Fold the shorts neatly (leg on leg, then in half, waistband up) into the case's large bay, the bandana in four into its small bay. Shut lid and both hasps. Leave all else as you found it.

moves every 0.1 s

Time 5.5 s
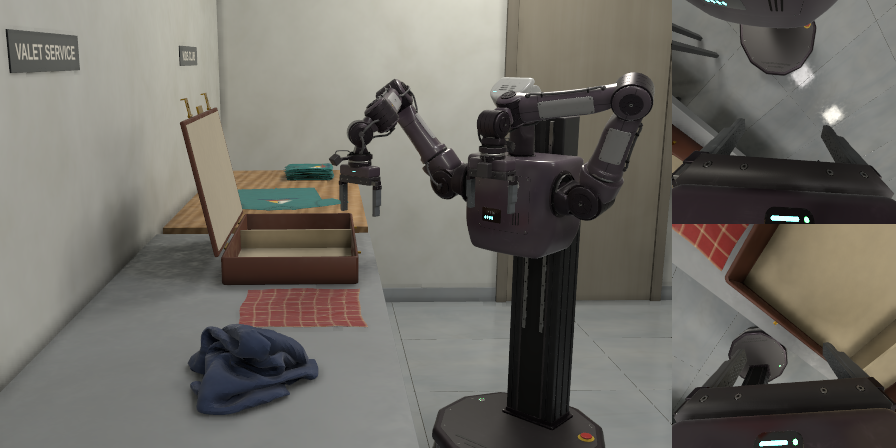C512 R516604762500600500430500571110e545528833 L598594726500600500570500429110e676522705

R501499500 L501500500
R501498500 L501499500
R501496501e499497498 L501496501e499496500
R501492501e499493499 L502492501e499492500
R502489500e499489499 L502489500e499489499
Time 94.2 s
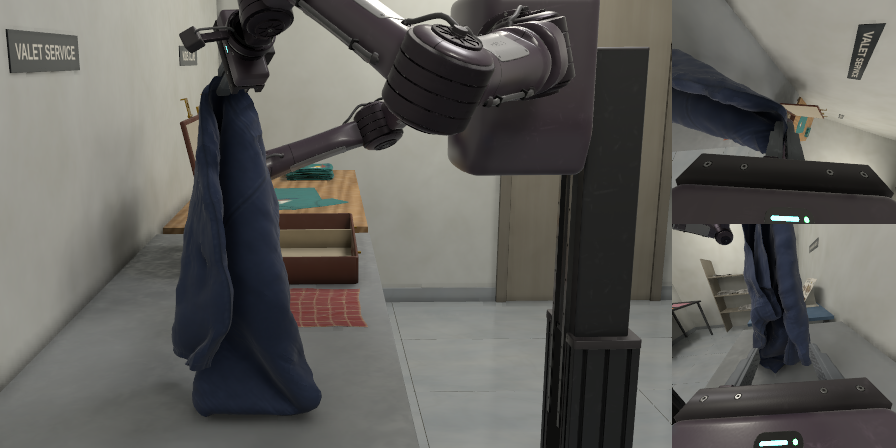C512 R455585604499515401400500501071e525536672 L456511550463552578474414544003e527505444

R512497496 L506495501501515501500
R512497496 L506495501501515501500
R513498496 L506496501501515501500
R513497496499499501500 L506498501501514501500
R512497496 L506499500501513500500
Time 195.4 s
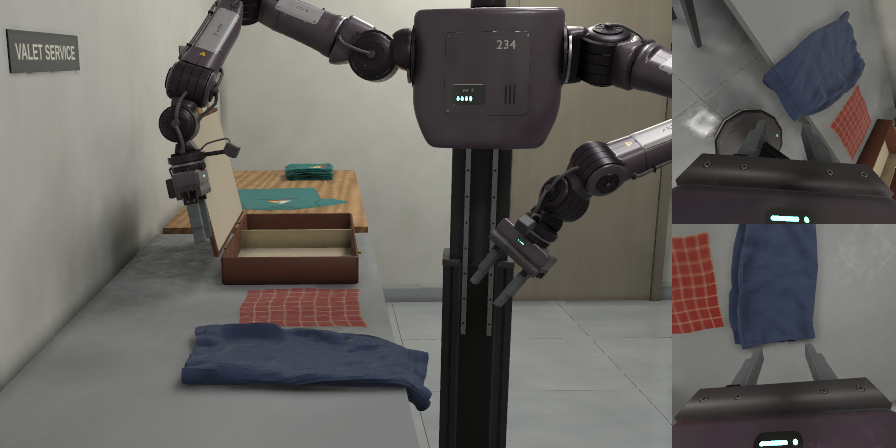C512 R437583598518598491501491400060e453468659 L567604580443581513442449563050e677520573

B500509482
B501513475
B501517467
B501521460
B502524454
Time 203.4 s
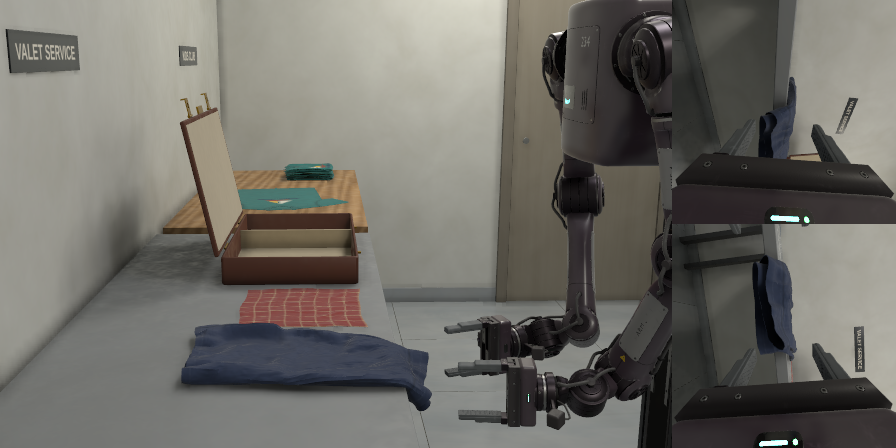C512 R554643607403503474496400500080e631572652 L553643563401503513497400500080e633573526

hold
hold
R501499500 L501500500
hold
Le509499500
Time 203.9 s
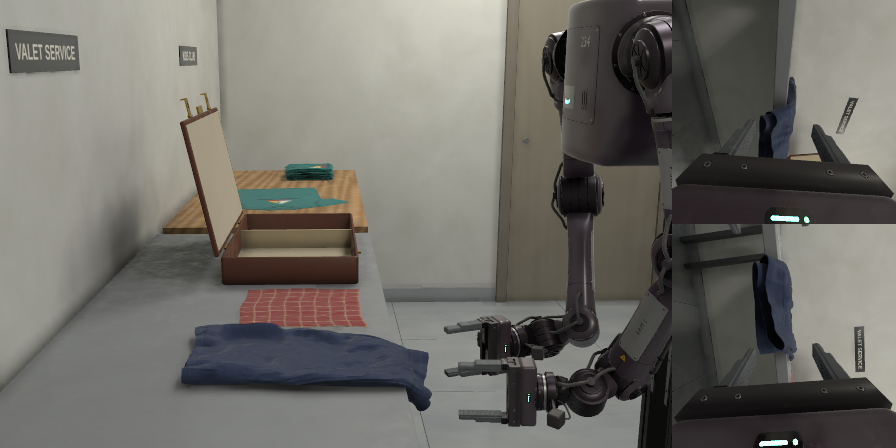C512 R554643607403504474496400500080e631572652 L553643563401503513497400500080e633573526

Le515498499
Le515497500
Le514497501
Le514497501
R500500500500500501516 L500500500500500500516e513497502
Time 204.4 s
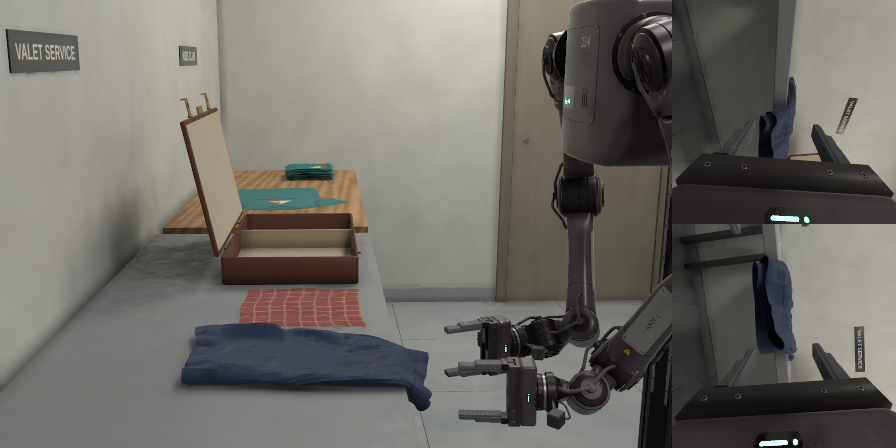C512 R554643607403503474496400500080e631572652 L553643563401503513497400500080e641571526

R498501500 L498501501e506499504
R496502501 L496503502500500501500
R493504503500500501500 L494505502
R492506503 L493505502500500501500
R490506502500500502500e496502485 L492505503500500502500
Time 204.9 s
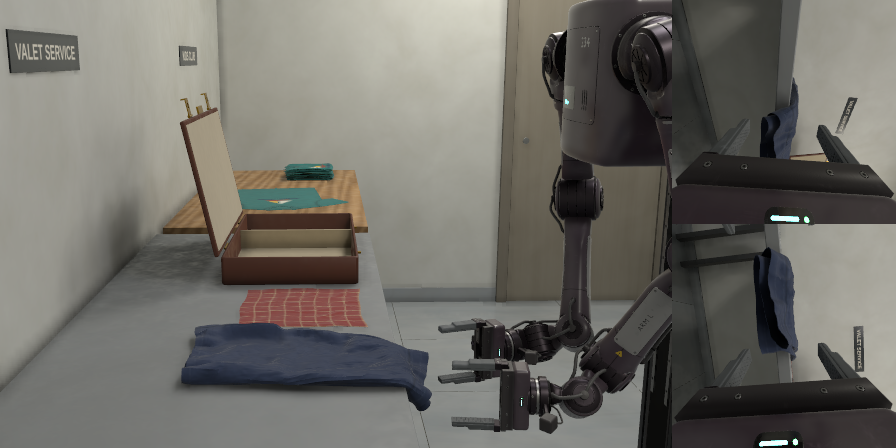C512 R551645608403502474498400500096e629573648 L550645564401501513499400500096e640571530

R490505502e496501485 L491505503
R490504502 L490504503500500501500
R489502501 L490503503
R486501499500500501500 L487501503
R483500498 L484499503
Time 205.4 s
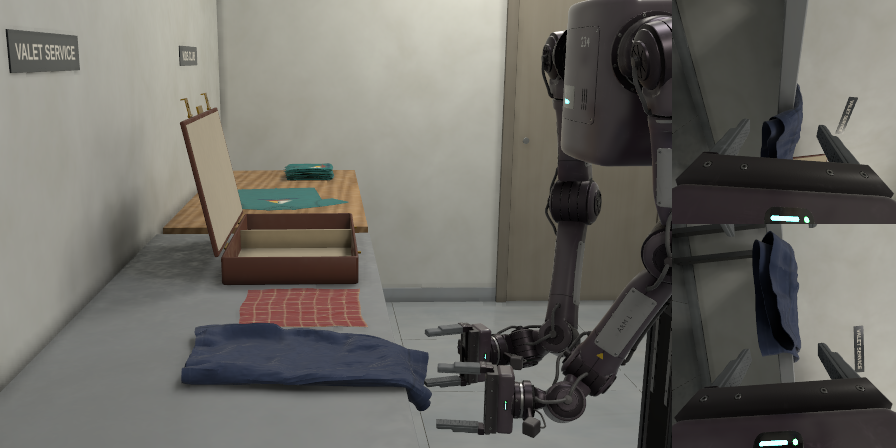C512 R543647608403500474500400500096e625573641 L543647566401500513500400500096e632572536

R481499496 L482500502
R479499495 L480500503
R478500494 L479500503
R479500494 L480499503
R482499494 L484499502
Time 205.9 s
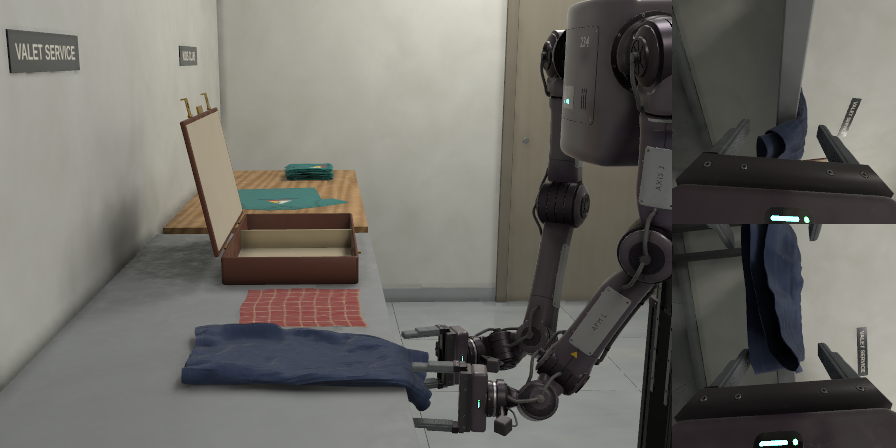C512 R532647606403499474500400500096e618573637 L532647568401500513500400500096e624573539

R487499496 L488499501
R494499498 L494500501
hold
hold
hold
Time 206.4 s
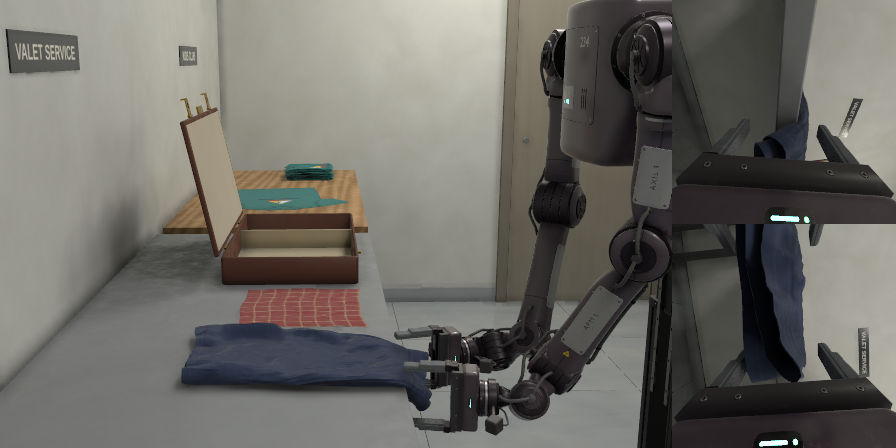C512 R529647605403500474500400500096e615573636 L529647568401500513500400500096e621573540

hold
R500500500
R500500501
R500500501
hold
hold
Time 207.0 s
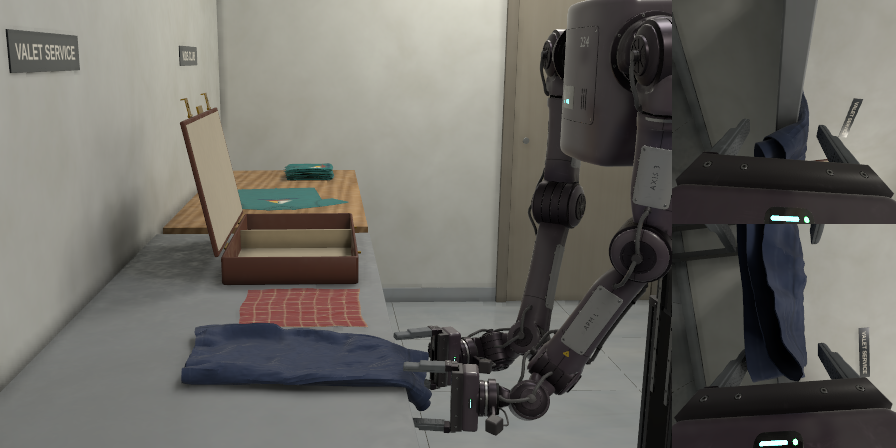C512 R529647605403500474500400500096e615573635 L529647568401500513500400500096e621573540

R500494501 L500494499
R501490500 L501488499
R505491500 L504488500
R509493500 L506491500
R510494500 L506493499
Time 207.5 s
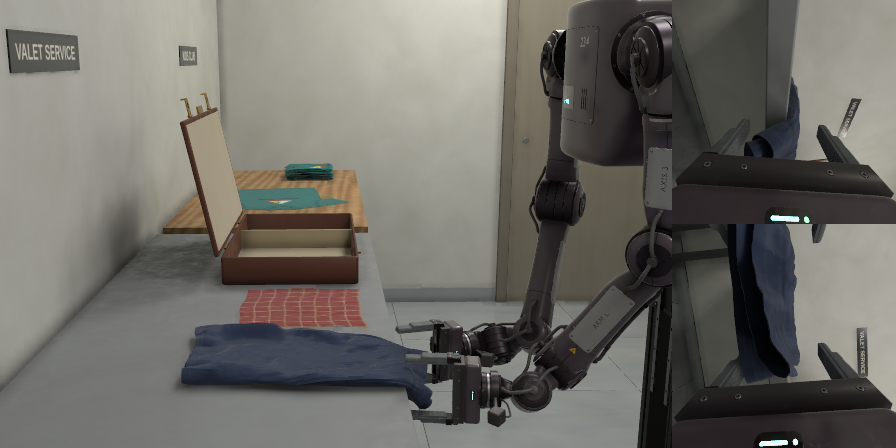C512 R530644605403500474500400500096e618574643 L530643568401500513500400500096e627573534

R509493499 L507494499
R508493500 L506493499
R508492500 L507493499
R507492500 L507494499
R507493499500500500488 L507494500500500500488
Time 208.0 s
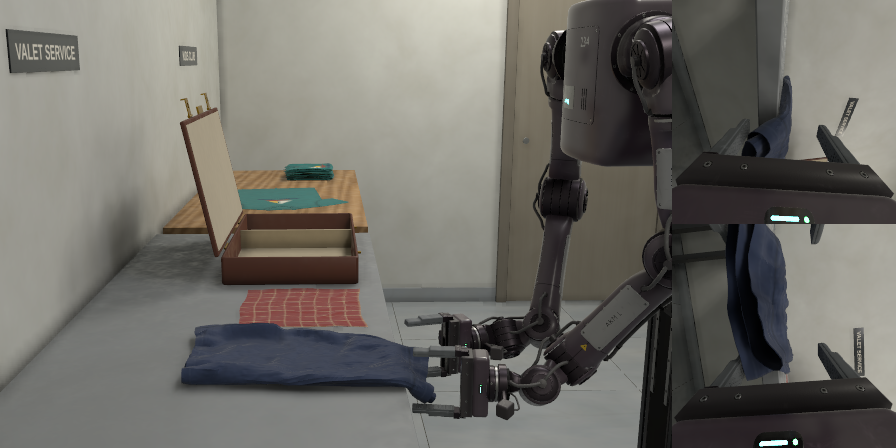C512 R534640605403500474500400500096e622573650 L533640567401500513500400500096e632573530

R505495500
R502498500500500500476 L501499499500500501476
R500500499 L500501500
R500502500500500500464 L500502500500500500481
R501502500
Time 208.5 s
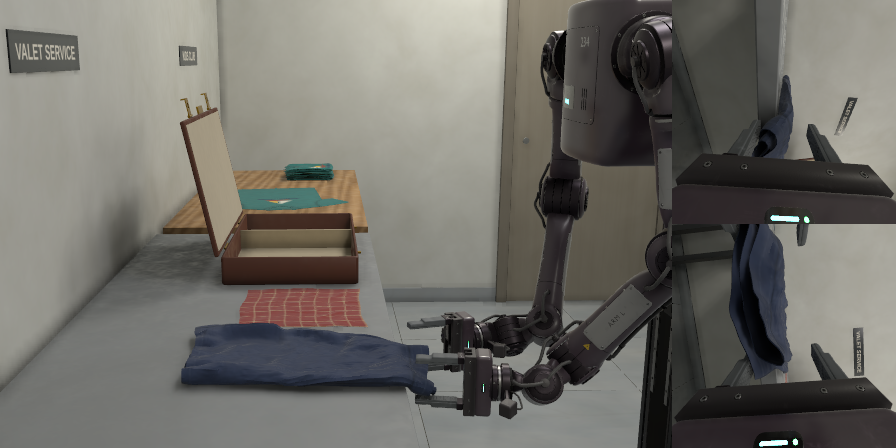C512 R535640605403500474500400500069e622573651 L534640567401500513500400501060e632573530

R501501500500500500479 L501501499500500500488
R501501500 L501502500
R501502500500500501490 L501502500500500500490
L501501500
R500500499500500500500 L501501500
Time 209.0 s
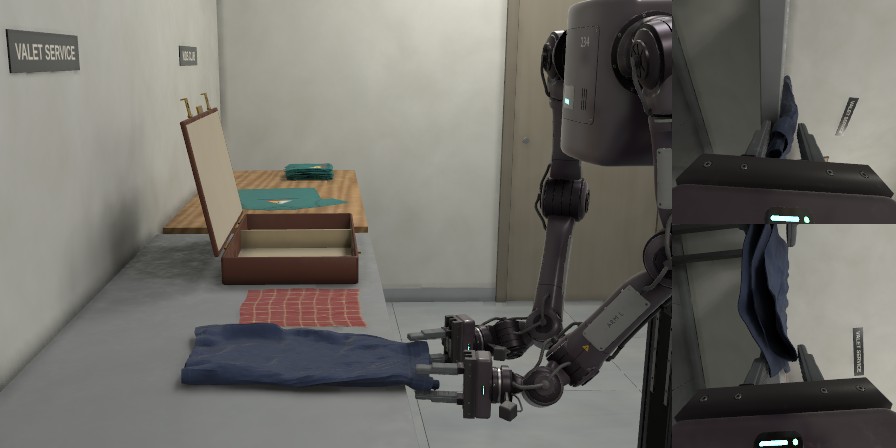C512 R535641605403499474500400500038e622573649 L534641567401500513500400501038e632573531

hold
hold
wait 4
R501500500500500500491 L500499500500500500491
R500500500
hold
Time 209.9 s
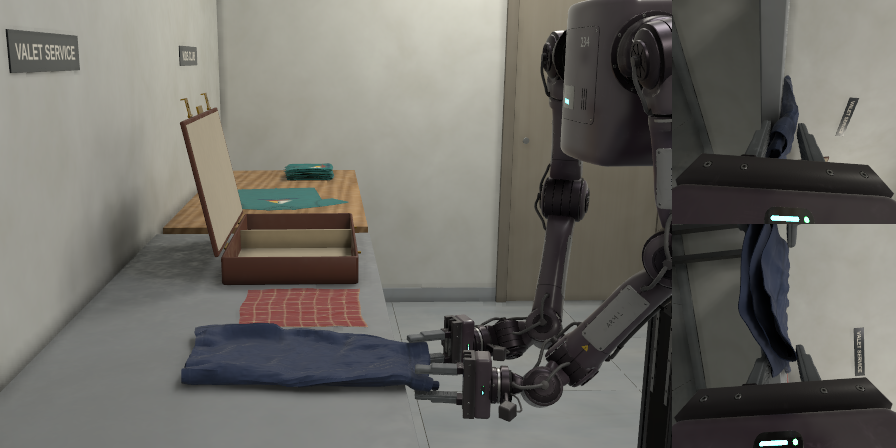C512 R535641605403500474500400500029e622573649 L534641567401500513500400501038e631573531

hold
hold
R501499500
R501499500500500500490 L501500500500500501490
hold
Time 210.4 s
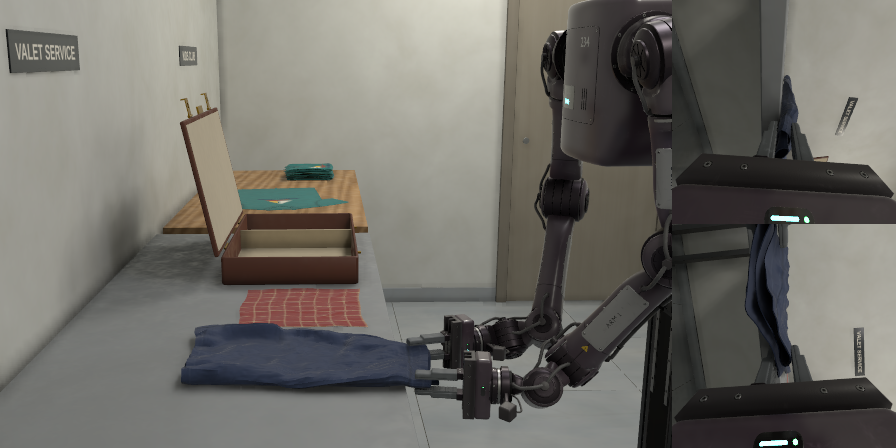C512 R535641605403500474500400500019e622573649 L534641567401500513500400501019e631573531

R500499500 L500499499
hold
R500500500500500500490 L500499500500500500491
R500500499500500500490 L501500500500500500491
R500499499500500500495 L500500500500500500495
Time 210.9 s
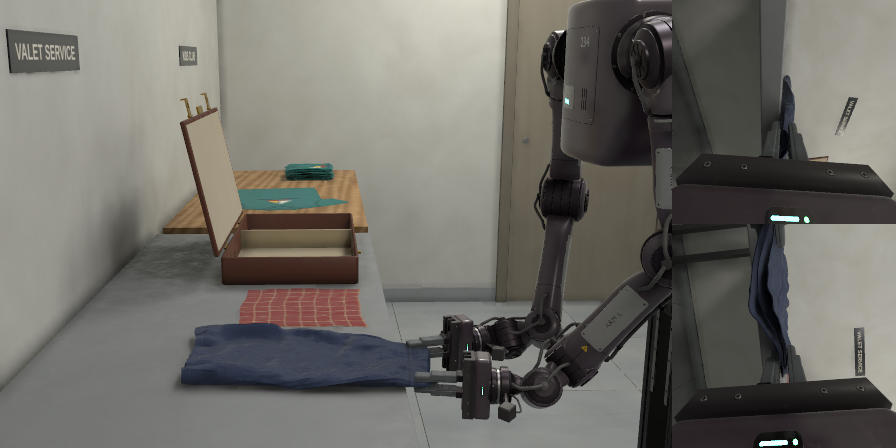C512 R535641605403500474500400500009e622573649 L534641567401500513500400501010e631573531

R500499500500500500495 L500499500500500500495
hold
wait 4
R500499500 L500500500
hold
hold
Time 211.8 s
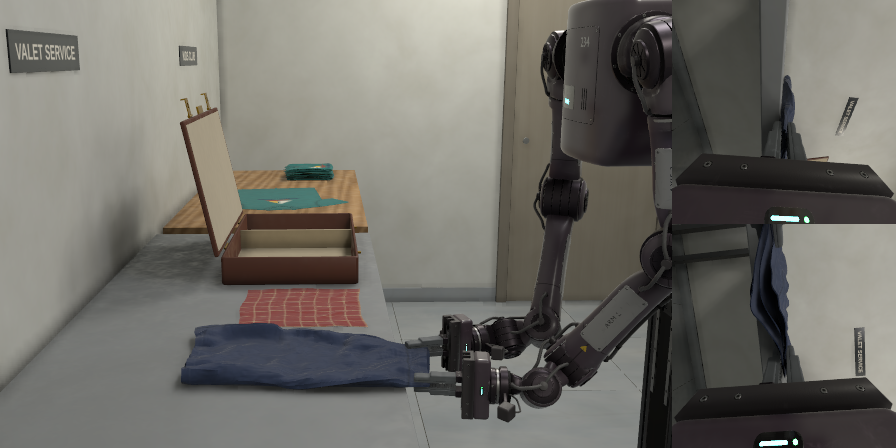C512 R534641605403500474500400500006e622573650 L534641567401500513500400501007e631573531

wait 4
L500499500
hold
hold
L501499500
hold
hold
L501500500e492501499
Le486502499
Le486501500
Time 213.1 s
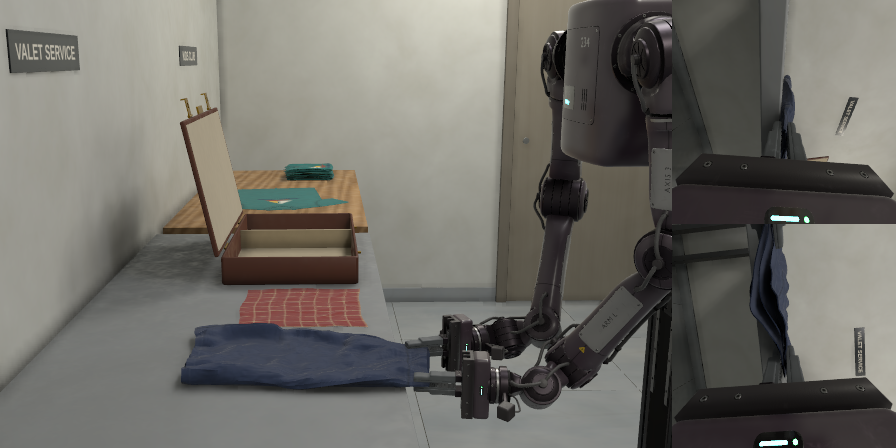C512 R534641605403500474500400500006e622573650 L534641568401500513500400501007e628573531

Le487500500
R498496500500500499500 L498495498501500498500
R496493499500500495500e494496523 L496492498501500495500
R495490499501500492500 L496490499500501492500e501497462
R494487499501499490500 L495488500500502490500
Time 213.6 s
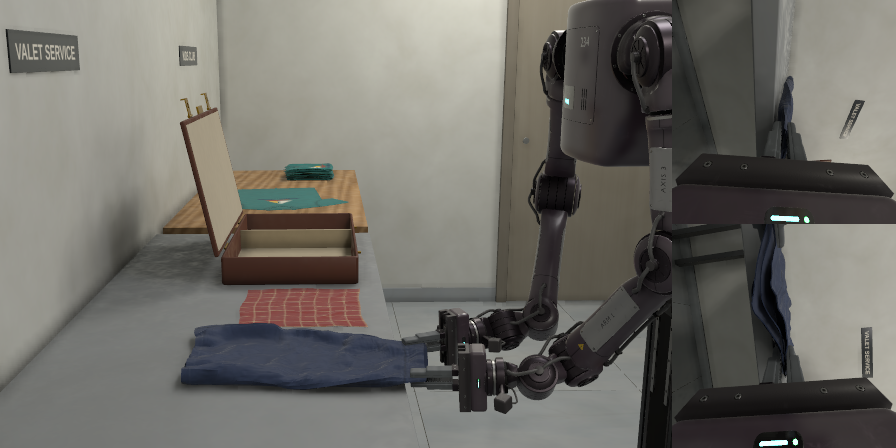C512 R533638605404507474493400500006e620571659 L532638567401507514493400500007e626573520

R492485498500499488500 L494486499501502488500
R492483498500500487500 L493483499501502487500
R492481497500500487500 L492481499501502487500
R491480497500499486500 L491480499501502486500
R490480497500499486500 L491480498500502486500
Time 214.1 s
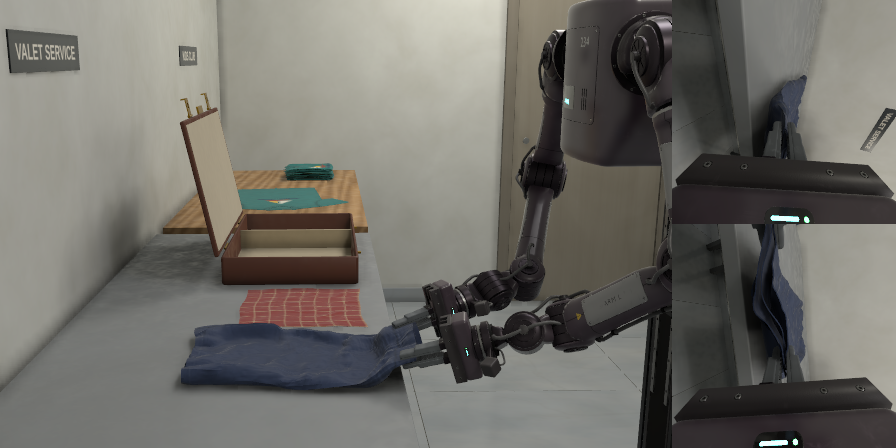C512 R528629604409531474468405500006e617564677 L528629567407532517468405499007e625568500

R490480498500500486500 L491479498501502486500
R491479498500500486500 L491479498501502487500
R491479497499499487500 L491480498501502488500
R491480497500499489500 L492481498501502489500
R490481497500500489500 L492480498501502489500
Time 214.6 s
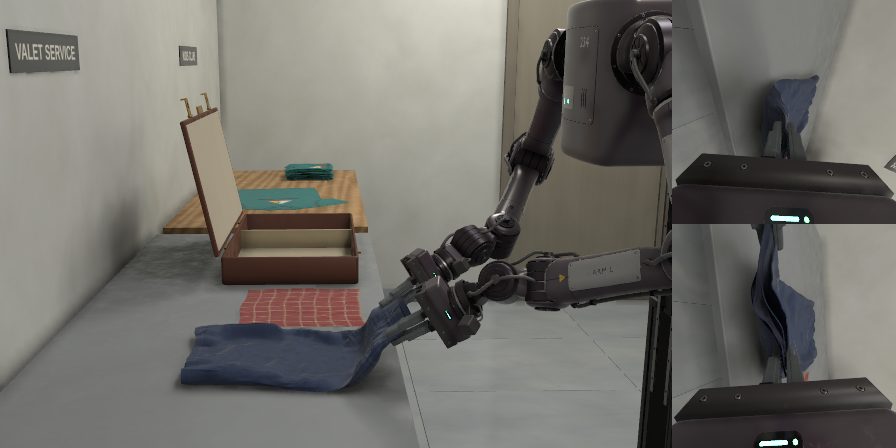C512 R522618603419553473446416499006e612558686 L522618566418553521446416500007e621563489

R491481497500500489500 L491480497501501489500
R490480496500500490500 L490480497501501490500
R490480496500500490500 L490480497502501490500
R490479495500500489500 L489479496502501490500
R490479495500499489500 L489479496501501490490
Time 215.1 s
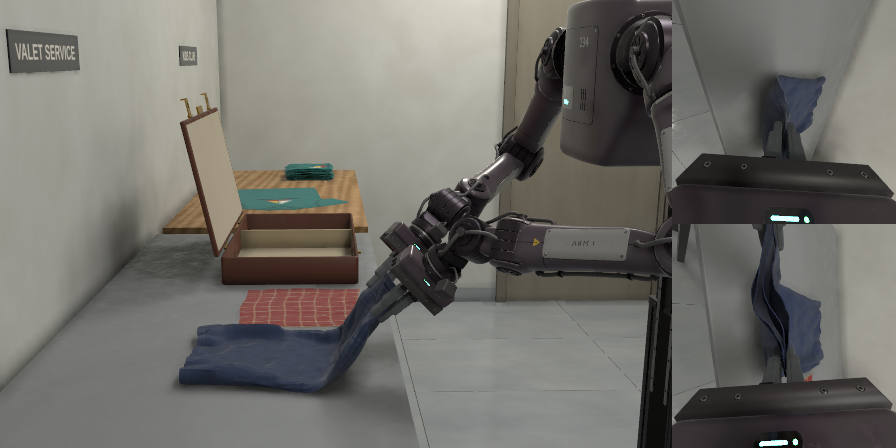C512 R516607601431568473430429500006e606555687 L516607564430568524430428499006e616560485

R490479496500499490500 L490479497501501490500
R490478496500500490500 L490478497501501490500
R490479496500500490500 L490478497501502490500
R490479496500499490500 L490479497501502490500
R491479496500499491500 L490479497501501490500
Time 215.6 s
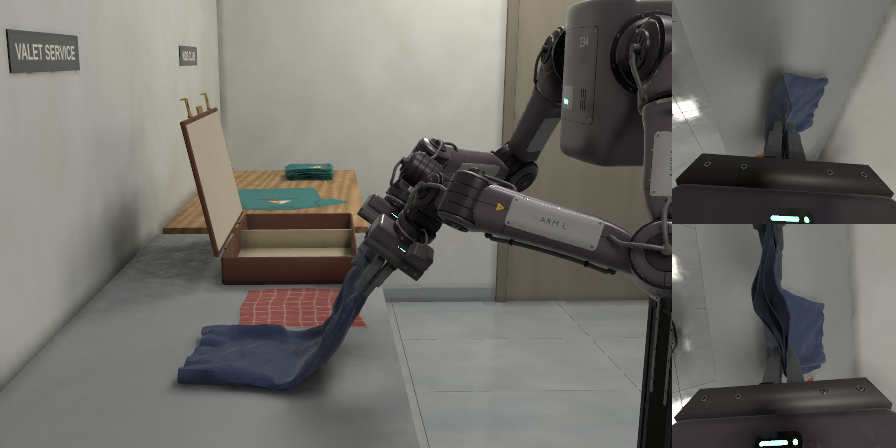C512 R509595599445579472418443500006e599562675 L509596562444579527418442499006e609567498

R492479497500500491500e470508459 L491478498501501491500e463506542
R492478497500500491500e460497466 L492476501501502492500e449488512
R492476495500498492500e446473497 L492476502500502493500e437461468
R493477496501498493500e440449526 L493478498500502492500e439444451
R494478501502500492500e445438531 L494479496500501491500e449440459
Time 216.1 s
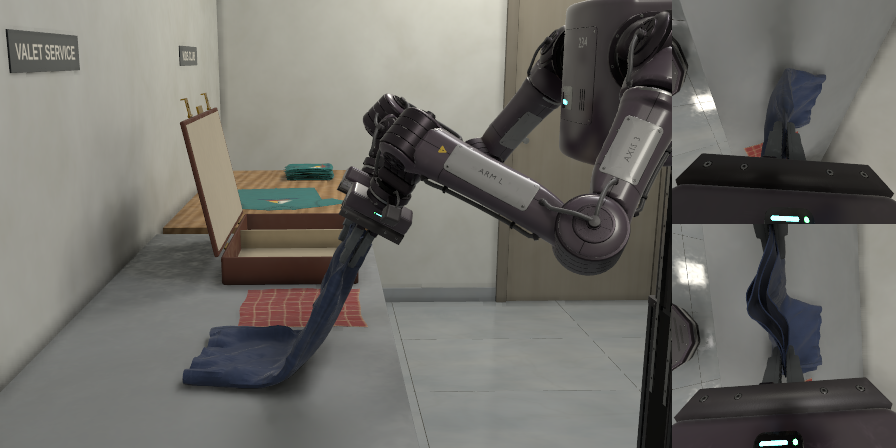C512 R503583596457586472411455499006e576553668 L503583562456585529411455500006e583555496

R495476503501500492500e455438522 L495477498499500492500e456440472
R495473503501500493500e464441513 L496474498498500493500e463441482
R495472503501500493500e471444506 L495472498498500493500e468443490
R494471502501501494500e476446501 L494470498498499493500e473444496
R493469500501501494500e480449497 L493469499499499494500e477447502
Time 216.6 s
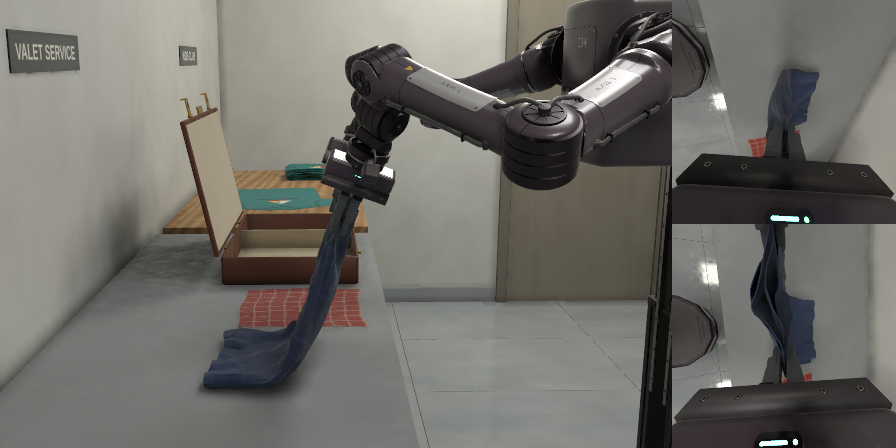C512 R499569597469591474406467499006e557521676 L499569561468591526406467500006e564523486

R493468501502500494500e483451493 L492468499499500494500e482448504
R493467501502500494500e487453491 L493468499499500494500e484451509
R493467500501500495500e490455489 L493467499498500495500e487454511
R494467500501500495500e493459488 L494467500498500495500e491457513
R495468500501500495500e495461486 L494467500499499495500e493457516
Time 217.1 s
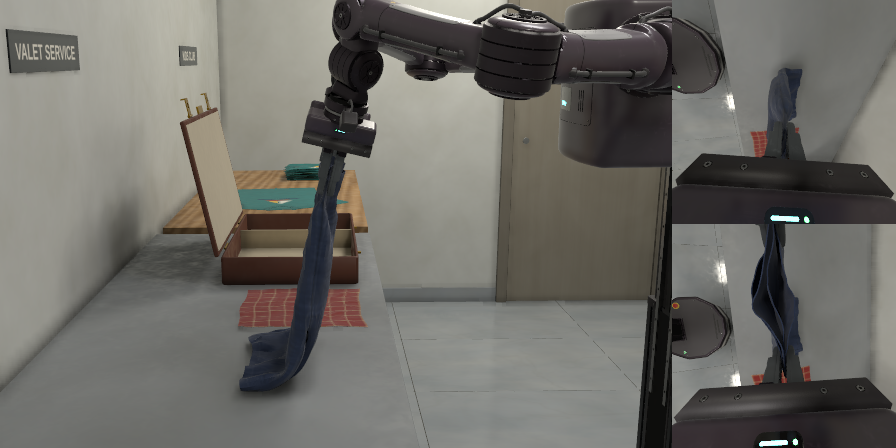C512 R494552598479595477402478499006e551496672 L495552560478595523403478500006e557497490

R495469500501500495500e497462484 L494469500499499495500e495460517
R495471500501500495500e499465483 L495471500499500495500e496464519
R495472500501500496500e500467481 L496472500498500495500e497466522
R496473500501500496500e501470480 L496474500498500496500e499469522
R496474501501500496500e502472479 L496475500499500497500e500472522
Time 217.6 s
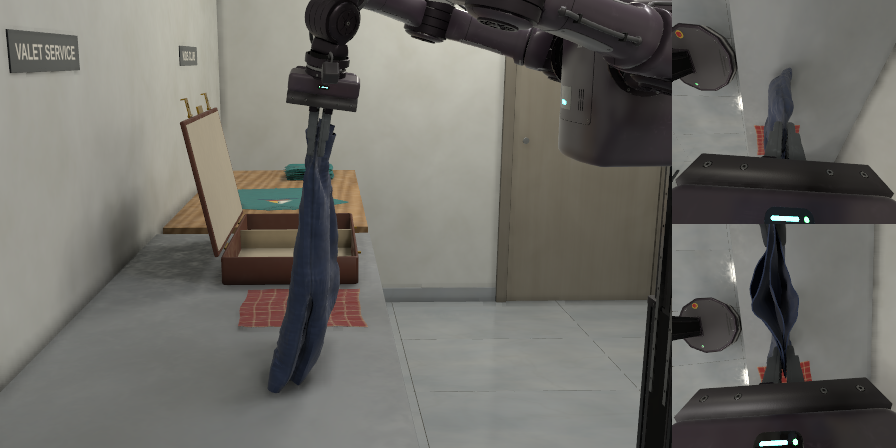C512 R491538597487597478401486499006e552477664 L491538560487597520401486500006e556476499

R497477501501500497500e502476479 L497477500499500497500e501475522
R498480500501501497500e503479479 L498480499499500497500e501479523
R498483500500501497500e502483479 L498483500499500497500e501484522
R498485500500500498500e502487481 L499485500500499497500e500486521
R500490500e501491486 L500490500
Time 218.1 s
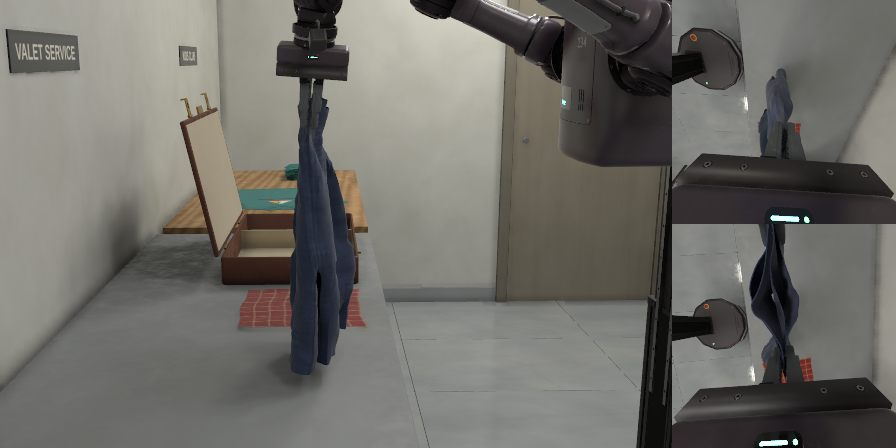C512 R488526598493598479400492499006e554465655 L489526560493598519400493500006e557465508

L501496500
hold
hold
hold
hold
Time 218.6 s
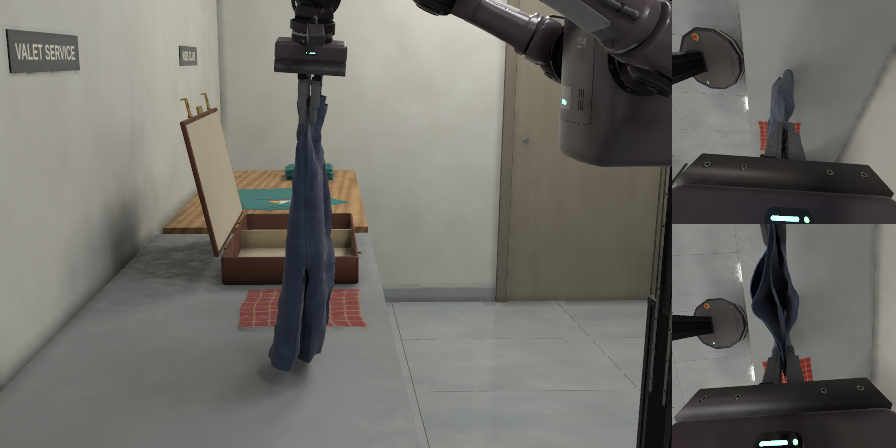C512 R488525598493598479400492499006e554464655 L488525560493598519400493499006e558464509

R503499501 L504500500
R504499501
hold
hold
hold
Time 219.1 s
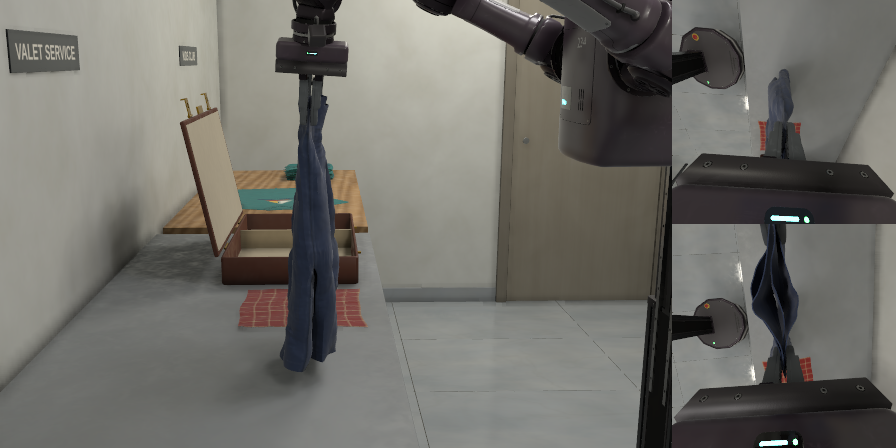C512 R488525598493598479400492499006e554464655 L489525560493598519400493499006e558464508

hold
hold
hold
hold
hold
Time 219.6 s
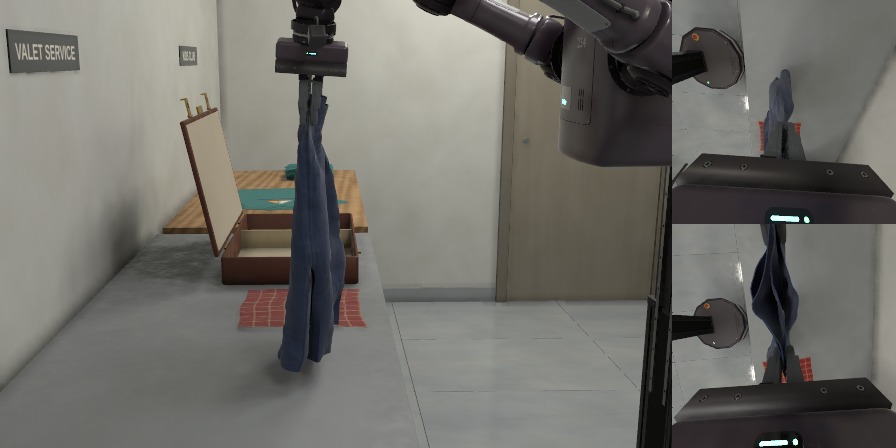C512 R488525598493598479400492499006e554464655 L489525560493598519400493499006e558464508

hold
hold
hold
hold
hold
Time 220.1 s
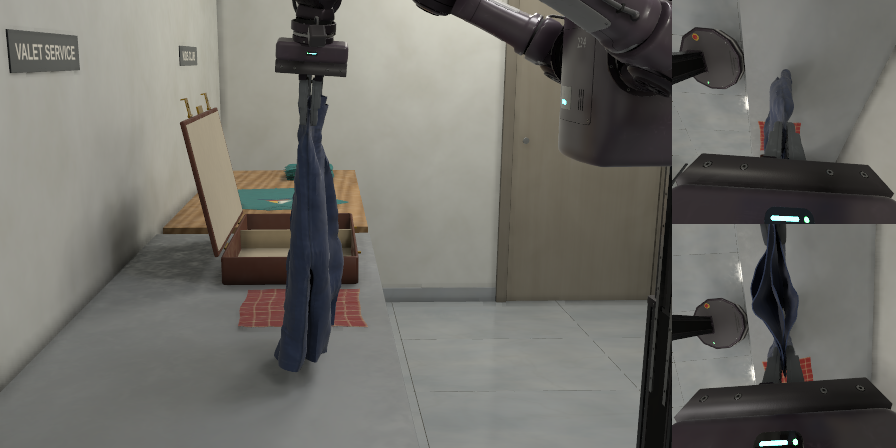C512 R488525598493598479400492499006e554464655 L489525560493598519400493499006e558464508

hold
hold
hold
hold
hold
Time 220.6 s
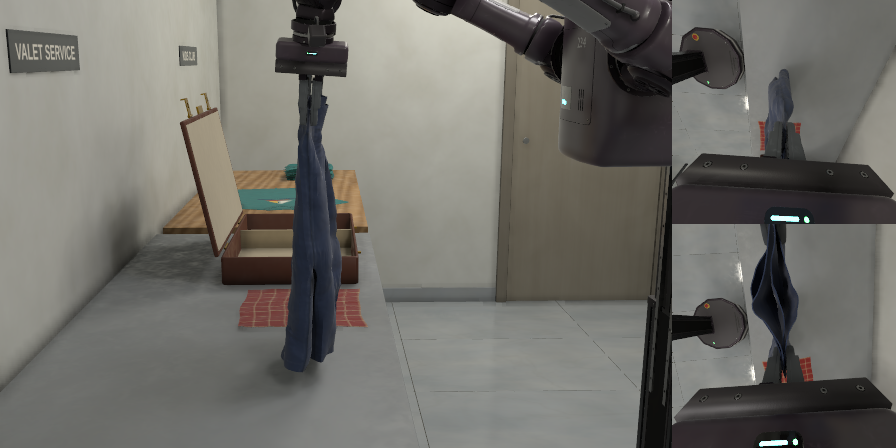C512 R488525598493598479400492499006e554464655 L489525560493598519400493499006e558464508

hold
hold
hold
hold
hold
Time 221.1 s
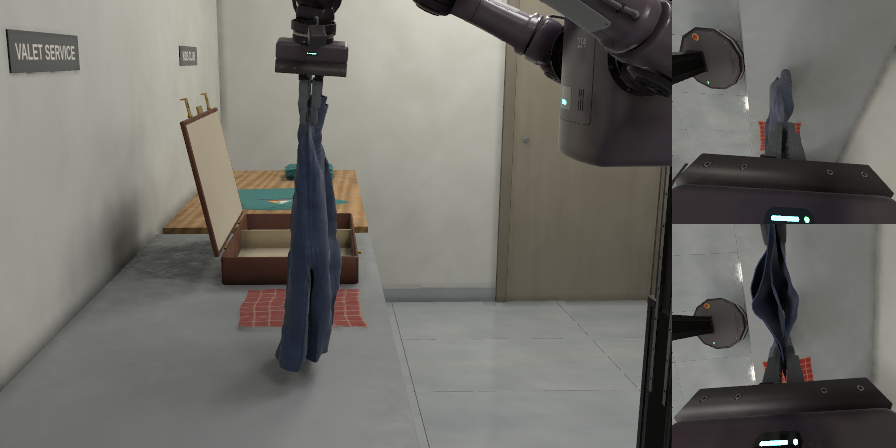C512 R488525598493598479400492499006e554464655 L489525560493598519400493499006e558464508

hold
hold
hold
hold
hold
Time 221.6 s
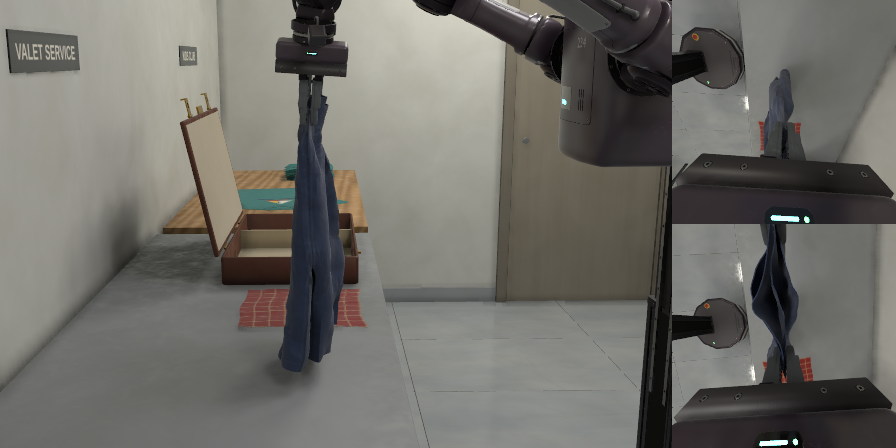C512 R488525598493598479400492499006e554464655 L489525560493598519400493499006e558464508

hold
R502498500 L503498500
R502493500e498495493 L503493500e498494506
R503484500e498487493 L502485500e498486506
R503477500e498481493 L503478500e498481507
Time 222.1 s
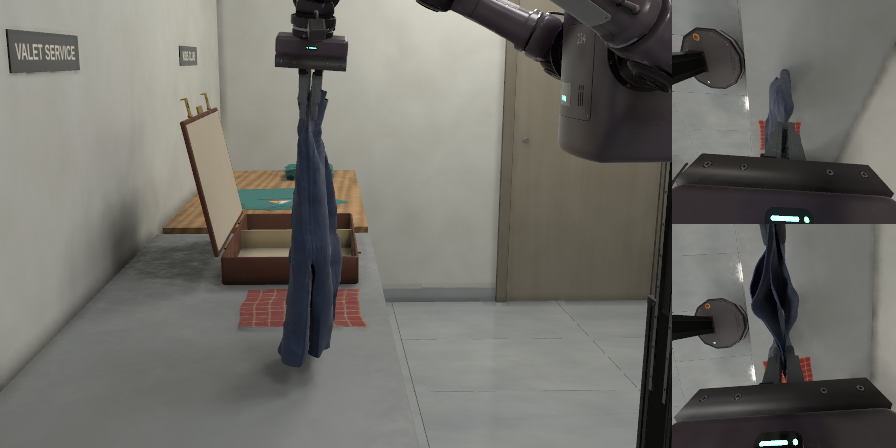C512 R488522598493598479400493499006e554461655 L488522560493598519400493499006e558461509

R503476501e498480492 L503475500e498480508
R503478501e498482492 L503477500e497482507
R502481501e498483493 L502481500e497483506
R502485500e497485495 L502486500e497485505
R502491500e496490496 L502492500e496490503
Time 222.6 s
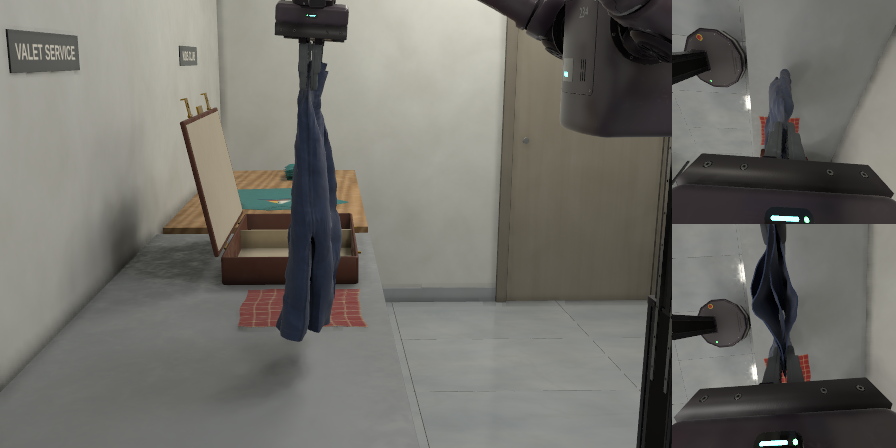C512 R488511598493598479400493499006e554450655 L489511560493598519400493499006e558450509

Re497496496 L502498500
hold
hold
hold
hold
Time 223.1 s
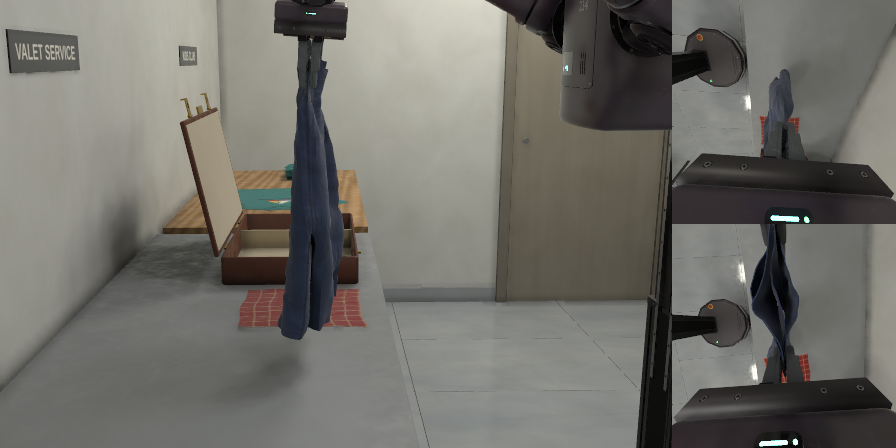C512 R488510598493598479400493499006e554449655 L488510560493598519400493499006e558449508

hold
hold
B501497500
B501492500
B502487500
